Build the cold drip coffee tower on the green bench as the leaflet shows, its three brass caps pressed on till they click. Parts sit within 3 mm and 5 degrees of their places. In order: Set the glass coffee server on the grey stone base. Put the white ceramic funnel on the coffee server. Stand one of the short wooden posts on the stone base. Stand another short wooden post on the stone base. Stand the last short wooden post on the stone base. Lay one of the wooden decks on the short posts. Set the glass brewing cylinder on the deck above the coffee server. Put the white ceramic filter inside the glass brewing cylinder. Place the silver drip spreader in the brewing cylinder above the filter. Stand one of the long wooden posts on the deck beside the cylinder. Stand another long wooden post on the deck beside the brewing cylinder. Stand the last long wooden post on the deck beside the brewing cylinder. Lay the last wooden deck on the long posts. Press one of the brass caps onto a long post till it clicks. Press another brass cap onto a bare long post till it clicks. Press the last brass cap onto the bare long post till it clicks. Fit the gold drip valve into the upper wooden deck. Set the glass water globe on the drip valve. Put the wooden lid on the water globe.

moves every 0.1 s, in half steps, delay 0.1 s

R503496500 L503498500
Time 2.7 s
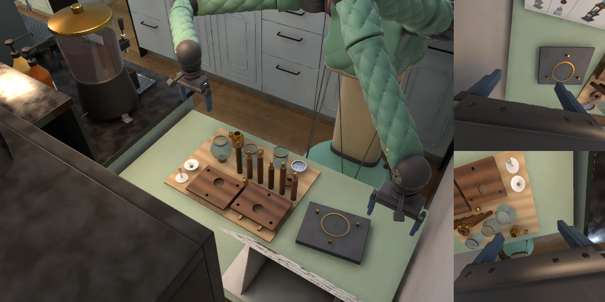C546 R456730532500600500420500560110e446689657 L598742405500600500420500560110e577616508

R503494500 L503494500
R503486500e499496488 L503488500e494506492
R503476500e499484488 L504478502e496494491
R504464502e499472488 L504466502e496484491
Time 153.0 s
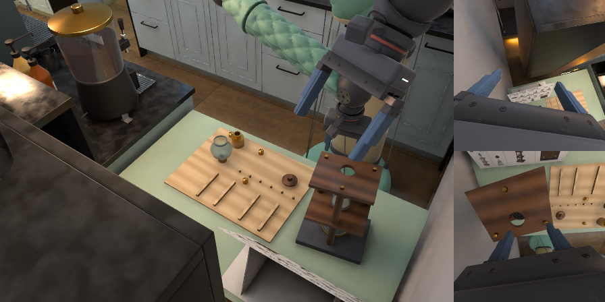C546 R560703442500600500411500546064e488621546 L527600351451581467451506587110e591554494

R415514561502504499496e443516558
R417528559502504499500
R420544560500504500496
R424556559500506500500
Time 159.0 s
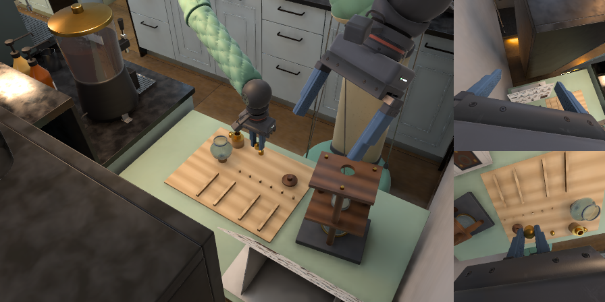C546 R512730477500600499420500560021e460632585 L527600351451581467451506587110e591555494

R570422457
R576430455
R581436452
R586446451
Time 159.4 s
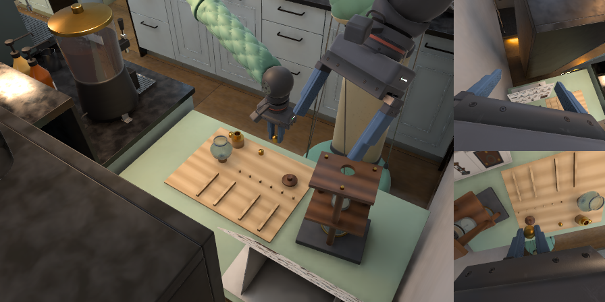C546 R525717469500600499420500560021e464626576 L527600351451581467451506587110e591555493

R589452449
R590458448
R590464448500500500500e562498419
R594468445e568500419
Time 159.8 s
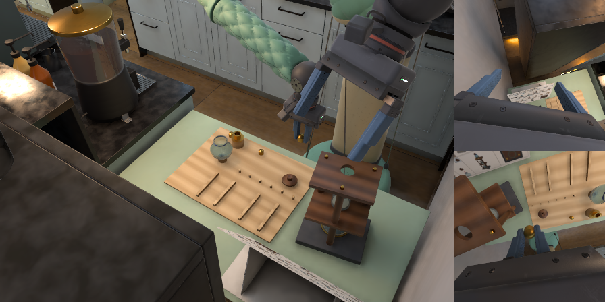C546 R546707456500600500420500560021e476622558 L527600351451581467451506587110e591555494

R595472444e572506419
R592482446e574512425
R594484445e578510427
R592488446
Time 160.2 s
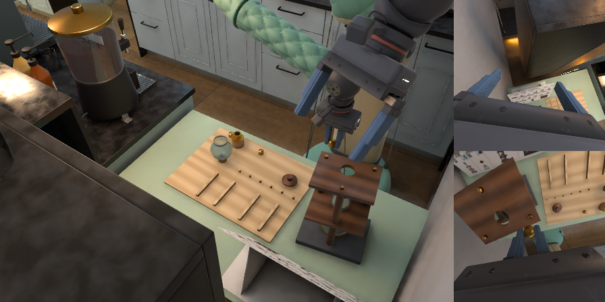C546 R566703444500600500420500560021e491621543 L528601351451581467451506587110e591555494

R590490448
R581494455
R571500462
R552508473
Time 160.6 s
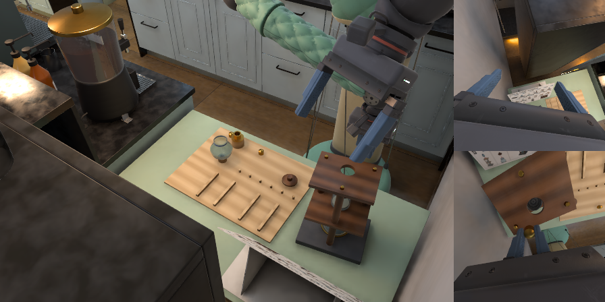C546 R584703433500600500420500560021e507623531 L528601350451581467451505587110e591555494

R536514482
R519510492
hold
R500498503
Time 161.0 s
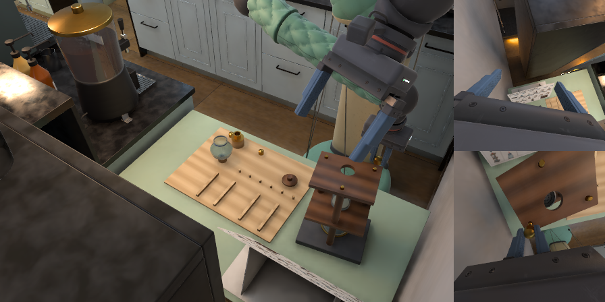C546 R589705430500600500420500560021e512624528 L528600351451581467451506587110e591555494

hold
hold
hold
R498496504
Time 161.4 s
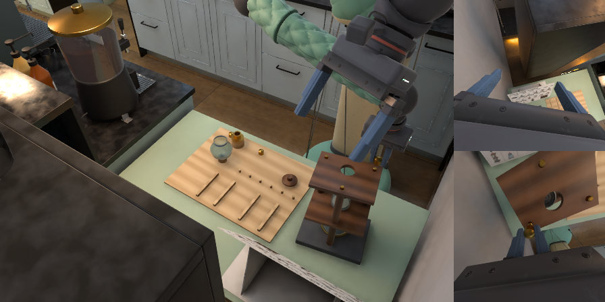C546 R589706430500600500420500560021e512625528 L528600351451581467451506587110e591555494

R496496508
hold
hold
hold
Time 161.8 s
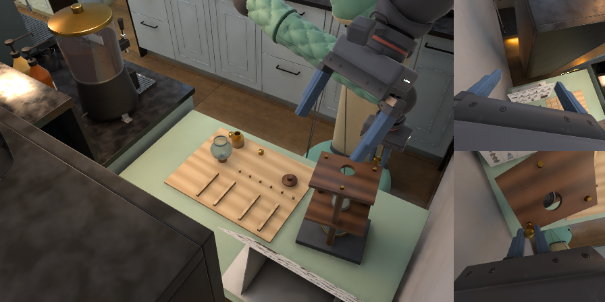C546 R588706431500600500420500560021e511625528 L528600351451581467451506587110e591555494

hold
R501514502
R501528502
R502528503
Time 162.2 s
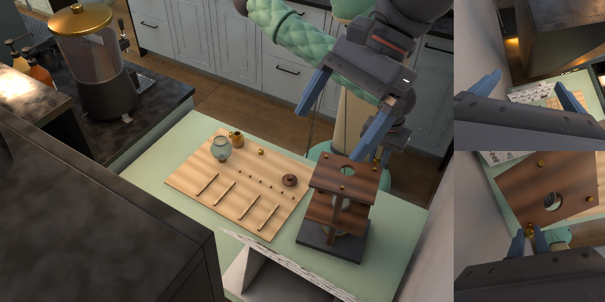C546 R589709431500600500420500560021e512627528 L528600351451581467451506587110e591555494

R501518502
R500512503
R498512504
R498512504
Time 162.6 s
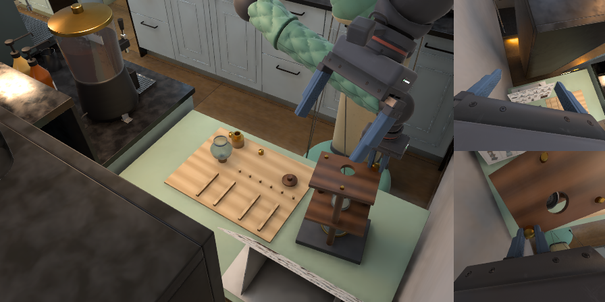C546 R589713430500600500420500560021e512629528 L528601351451581467451506587110e591555494

R500514503
R501516504
R501520504
R500522503
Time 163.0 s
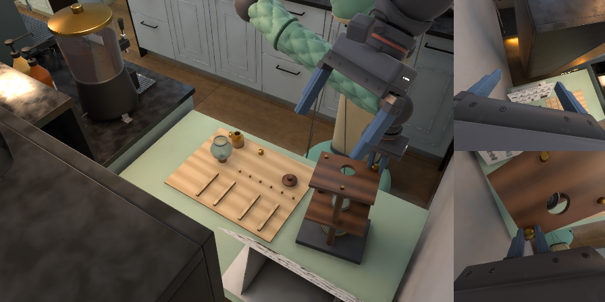C546 R589714431500600499420500560021e513630528 L528600351451581467451506587110e591555493

hold
hold
hold
R499502506
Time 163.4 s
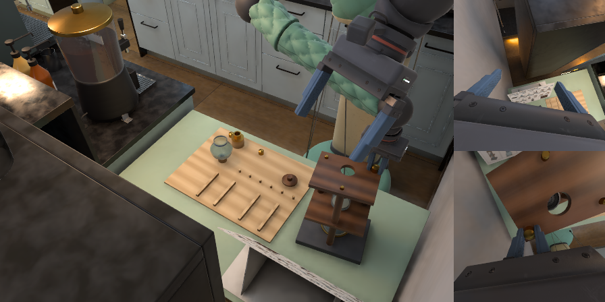C546 R589715430500600500420500560021e513630528 L528601351451581467451506587110e591556493

R500492507
R502490506
hold
hold
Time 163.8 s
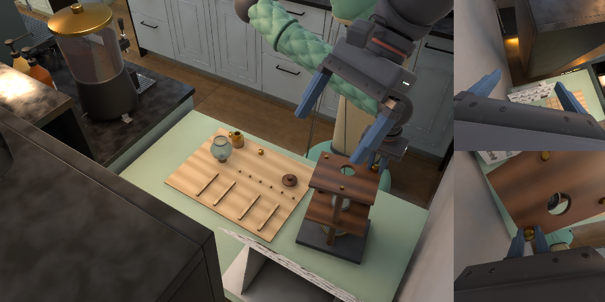C546 R589714430500600500420500560021e512630528 L528601350451581467451505587110e591555494

hold
hold
hold
hold
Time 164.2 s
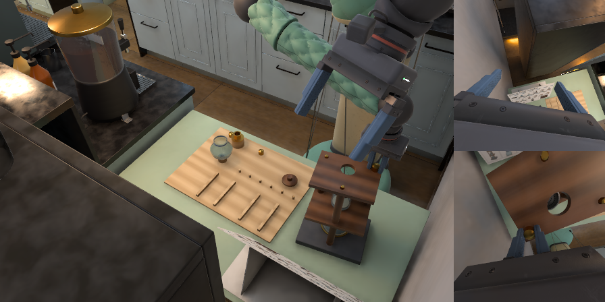C546 R589714431500600500420500560021e512629528 L528600351451581467451506587110e591555494

R500500503
R500504503500500500517
hold
hold
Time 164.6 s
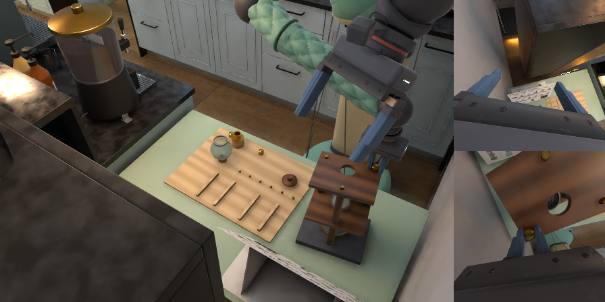C546 R589715430500600500420500560024e512630528 L528601350451581467451506587110e591555494

hold
R500492503
R498470504
R494446509
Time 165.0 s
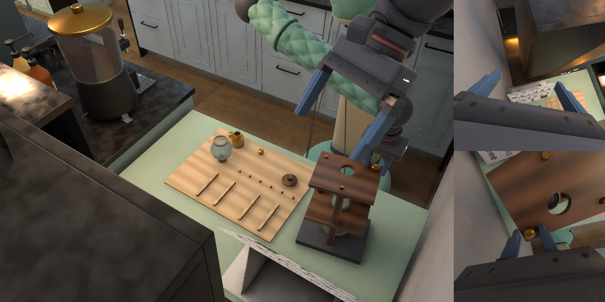C546 R589714430500600500420500560038e512630528 L528600351451581467451506587110e591555494

R474442536
R451454565500498500500
R434480587
R429504593500496500500
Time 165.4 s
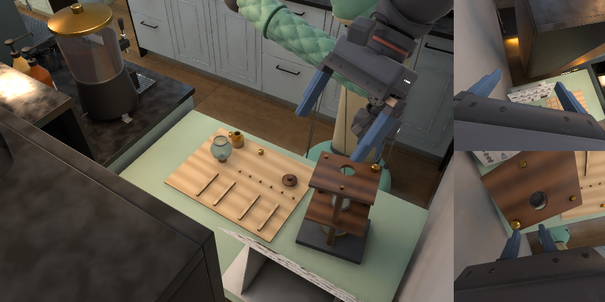C546 R580704442500600500420500559038e499623537 L528600351451581467451506587110e591555494

R430520592e427508560
R430524592
R432524590503498500500
R430528592503496500500
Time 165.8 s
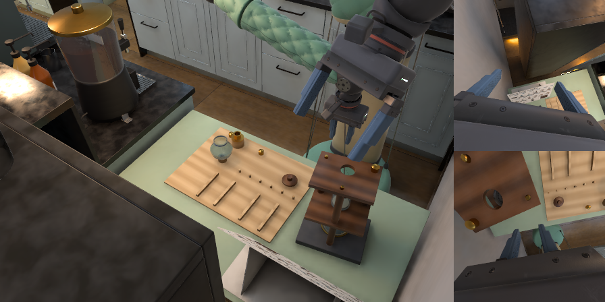C546 R565709460500600500418500558038e483622551 L527600351451581467451506587110e591555494

R430526592
R432528590500498500500
R431530589500496500500e444516577
R434534587e450514575
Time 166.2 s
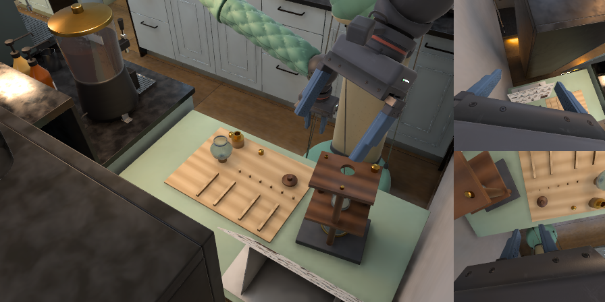C546 R550716479500600500417500555038e468624569 L527600351451581467451506587110e591555494

R436538585
R437544584500498500500
R438552581500496500500
R441554576
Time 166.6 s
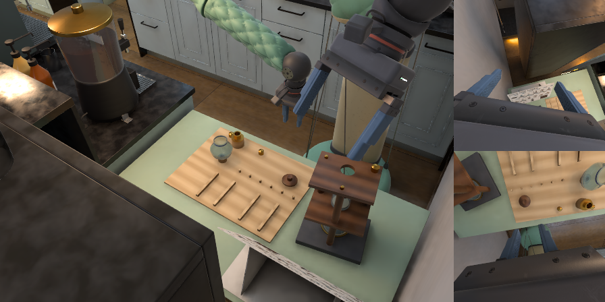C546 R536725496500600499416501554038e458628587 L527600351451581467451506587110e591555493

R446558573503498500500
R453558565503498500500
R459562556501498502500e485528545
R463564551498498501500
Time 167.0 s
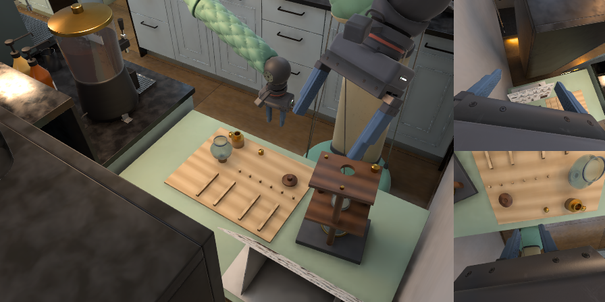C546 R524739510500600500415500553038e453633601 L527600351451581467451506587110e591555493

R468568545500496500500
R470574541
R476580535
R480584531500498500500
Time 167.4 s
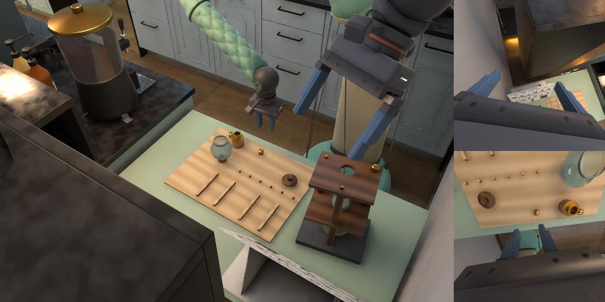C546 R518753518501600500414500551038e451639608 L527600351451581467451506587110e591555493

R486584522e508542494
R492584516500498503500e511542485
R496574508500498503500
R499560506500498500500
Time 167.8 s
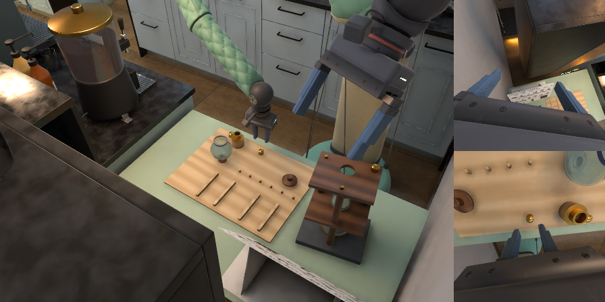C546 R515773523500600500413500550038e453650609 L527600351451581467451506587110e591555493

R501532502
hold
hold
hold
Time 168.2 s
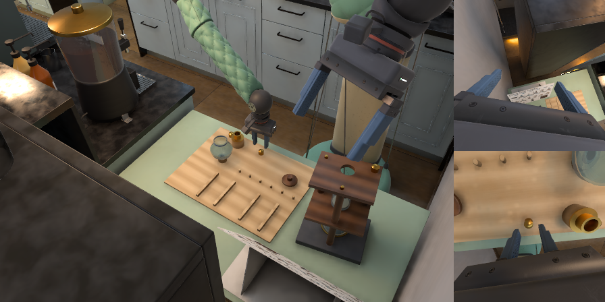C546 R514778523500600500413500549038e453652609 L527600351451581467451506587110e591555493

hold
hold
R504498499
R506498498
hold
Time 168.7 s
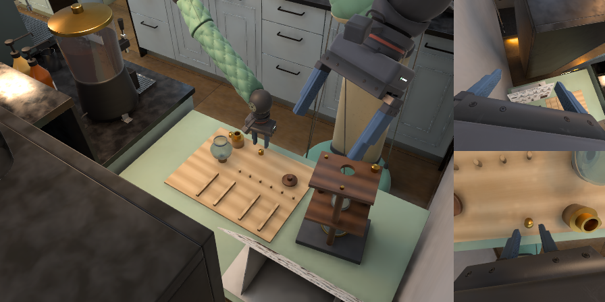C546 R514778523500600500413500549038e453652609 L527600351451581467451506587110e591555493

hold
hold
R503512500
R501528502
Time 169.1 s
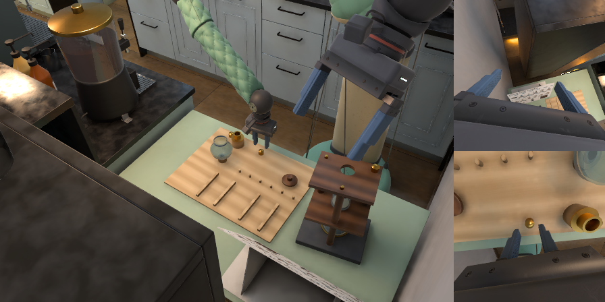C546 R515779522500600500413500549038e454653608 L527600351451581467451506587110e591555493

R501538502
R500536500
R503530500
R503520500
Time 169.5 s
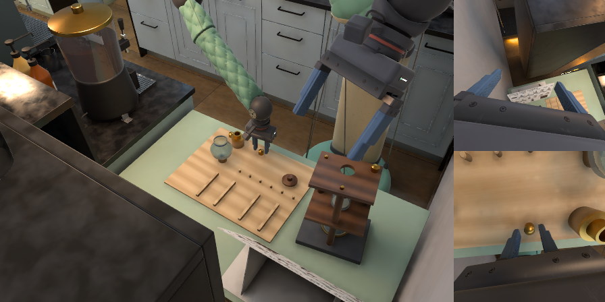C546 R515787522500600500413500549038e455658607 L527600351451581467451506587110e591555493

R503510500
hold
hold
R504496502500500500462
hold
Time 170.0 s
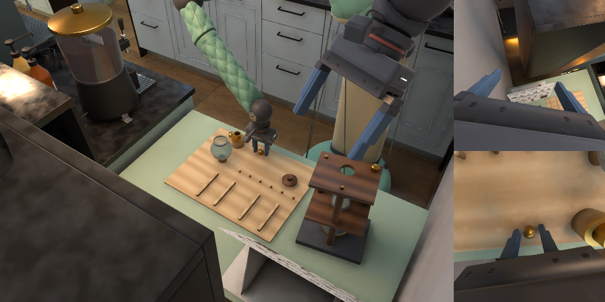C546 R515788522500600500413500549038e456659606 L527600351451581467451506587110e591555493

hold
hold
hold
hold
R503470500
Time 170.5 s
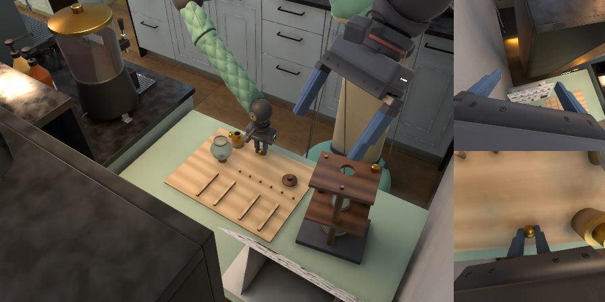C546 R515788523500600500413500549021e456659607 L527600351451581467451506587110e591555493

R502442499
R504412495500498500500e489452498
R507398493
R511388485501498502500
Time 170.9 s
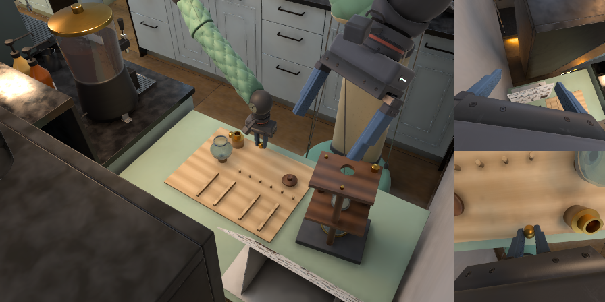C546 R515772521501600500413501549021e453649609 L527600351451581467451506587110e591555493

R513390476501496502500
R517388466
R521392458500498500500e502450469
R527402451500498500500e509452454
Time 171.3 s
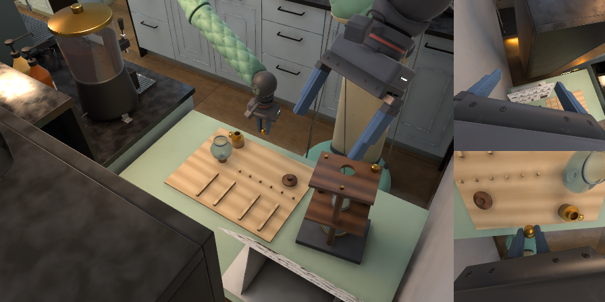C546 R518750515500600500412500547021e452638606 L527600351451581467451506587110e591555493

R529404440500496500500
R532414435
R536416427500498500500
R539424423500498500500
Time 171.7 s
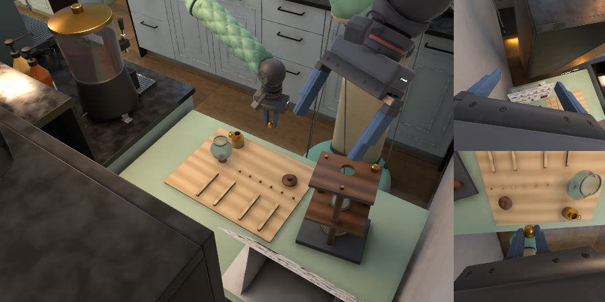C546 R524731501500600500411500545021e455628595 L527600351451581467451506587110e591555493

R539432418500498500500
R543438413500496500500
R545444409e545484411
R544452407
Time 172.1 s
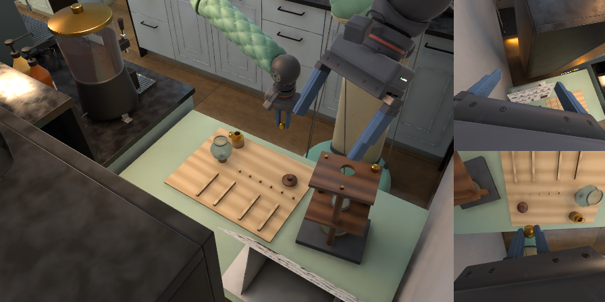C546 R533718483500600500410500543021e462623580 L527600351451581467451506587110e591555493

R545454404498498501500
R547462405500496500500
R549464403
R548468402498498501500
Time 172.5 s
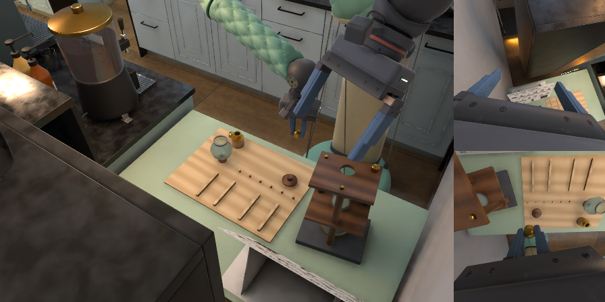C546 R542710462500600501409500541021e473621563 L527600351451581467451506587110e591555494

R547470400498498501500e573506413
R546476403498498501500e577508415
R548478402498496501500e583516416
R546482403e585524422
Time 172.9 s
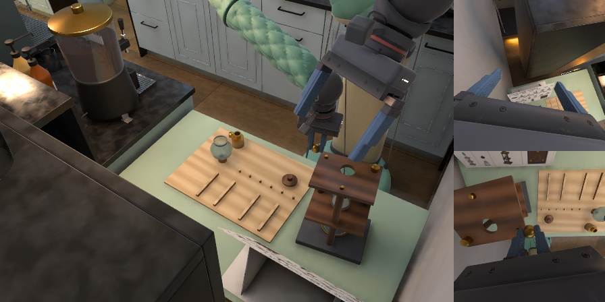C546 R552705440500600501408500540021e488620546 L528601351451581467451506587110e591555494

R545484404497498500500e591526420
R538490416497498500500e588524430
R532494428
R525504445498498501500
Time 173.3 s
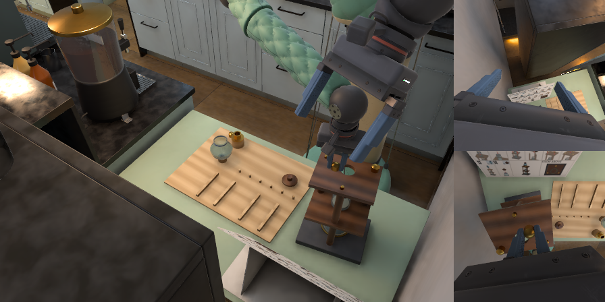C546 R561704421500600500408500538021e504622533 L528601350451581467451505587110e591554494

R518510463
R510508480
hold
hold
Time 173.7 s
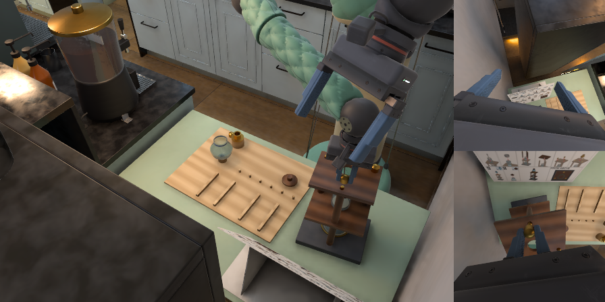C546 R563706415500600500407500538021e510624529 L528601351451581467451506587110e591554494

hold
R500496503
hold
R501506504
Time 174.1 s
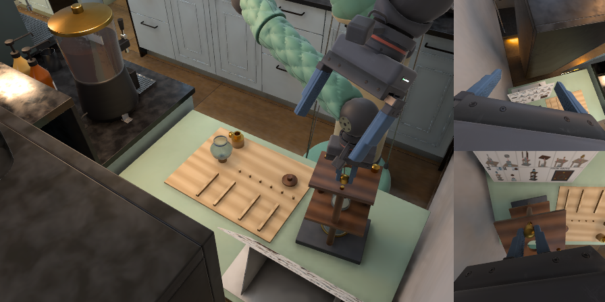C546 R563706415500600500407500538021e510625529 L528600351451581467451506587110e591554494

R499520506
R499528506
R498522504
R498514504
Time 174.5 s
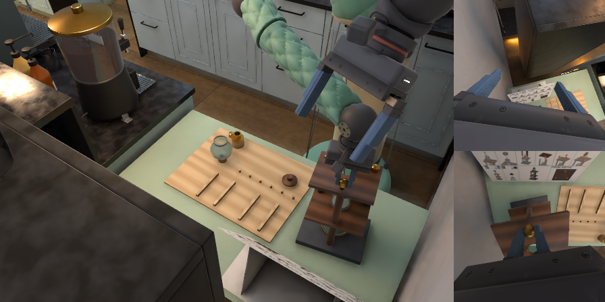C546 R563711416500600500407500538021e511628529 L528601351451581467451506587110e591554494

R501512504
R501512504
R501514504
R500514503
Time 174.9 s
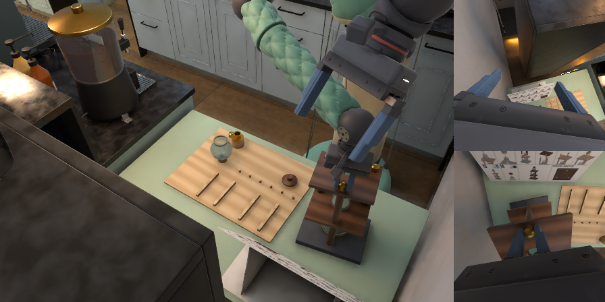C546 R563714416500600500407500538021e511629529 L528600351451581467451506587110e591554494

R501518504
R498520504
R498520504
hold
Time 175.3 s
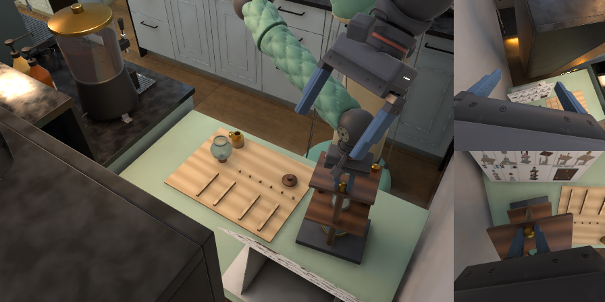C546 R563714416500600499407500538021e511630529 L528600351451581467451506587110e591555494

hold
hold
hold
R500512507
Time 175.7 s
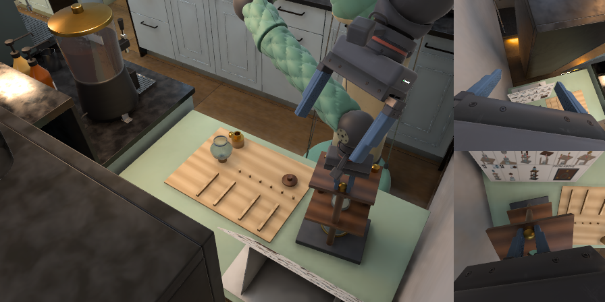C546 R563715415500600500407500538021e512630528 L528601351451581467451506587110e591555493

R499502506
R499492506
R501492504
R501492504
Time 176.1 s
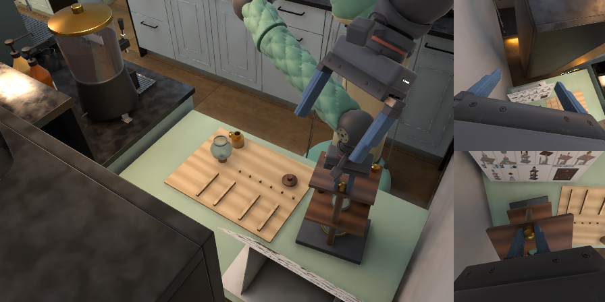C546 R563714415500600500407500538021e511630529 L528601350451581467451505587110e591555493

hold
hold
hold
hold
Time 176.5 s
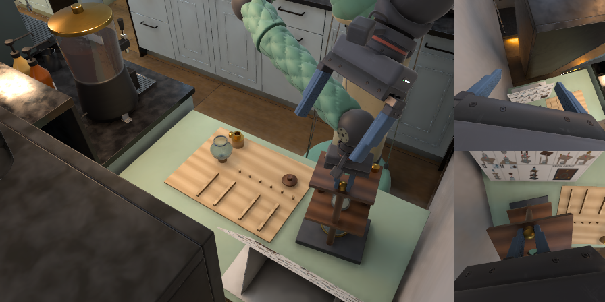C546 R563714416500600500407500538021e511629529 L528600351451581467451506587110e591554494

R498498504
R496498505
R497496507
hold
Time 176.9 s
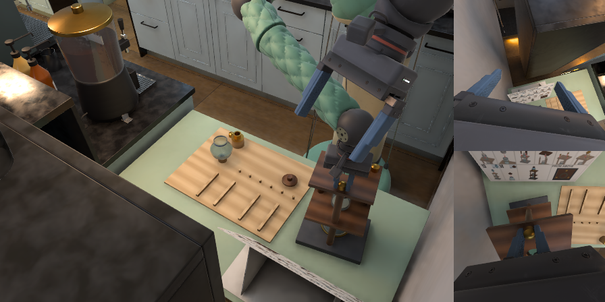C546 R563714416500600500407500538021e511629529 L528601350451581467451506587110e591555494

hold
hold
R500500503
R500504503500500500515
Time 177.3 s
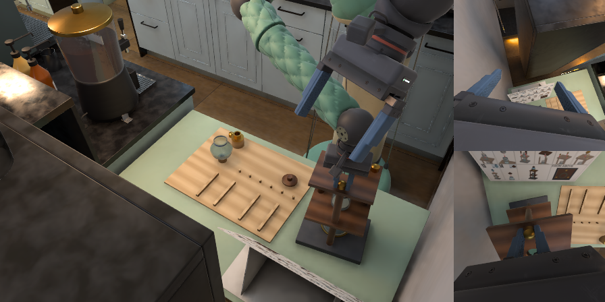C546 R563714416500600500407500538021e510629529 L528600351451581467451506587110e591554494

R500504503
hold
hold
R501494504
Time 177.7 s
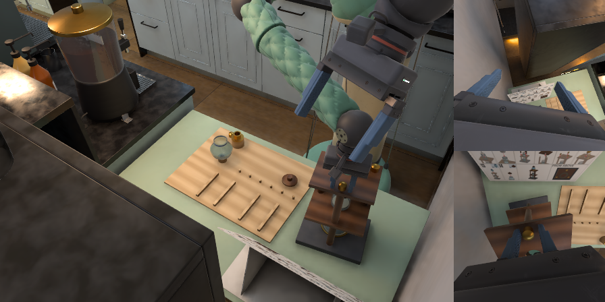C546 R563715416500600500407500538036e511630529 L528601350451581467451506587110e591554494

R501482504
R501470504
R501464504
R501468504
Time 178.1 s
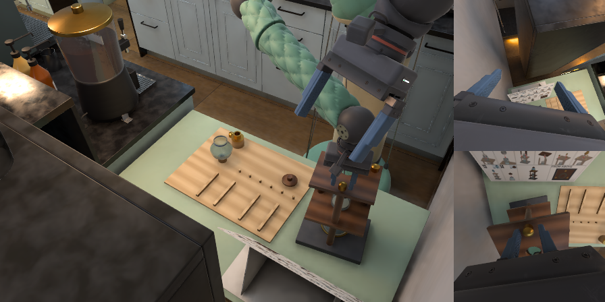C546 R563710416500600500407500538036e510627529 L528600351451581467451506587110e591554494

R500478503
hold
hold
R500496503500500500464
